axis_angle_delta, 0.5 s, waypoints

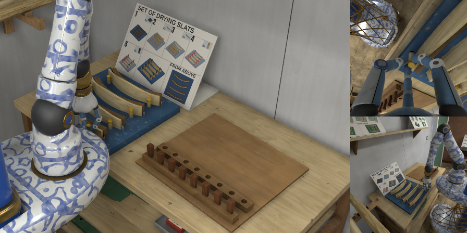R 294 174 92, 5 1 -100, 99 14 5, 11, tips 0 -11 145, 15 6 146, -13 5 146. Base. Camera -571 -1032 1240, 59 54 -60, 69 -73 2

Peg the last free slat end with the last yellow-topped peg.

position: 0.3 -0.1 -0.6; rotation: 0.81 0.58 -0.04 0.5; gripper: 0.1; thumb: 0.0 0.0 0.0; index: -0.7 -0.1 -0.2; middle: 0.7 -0.1 -0.3
base: 0.0 0.0 0.0
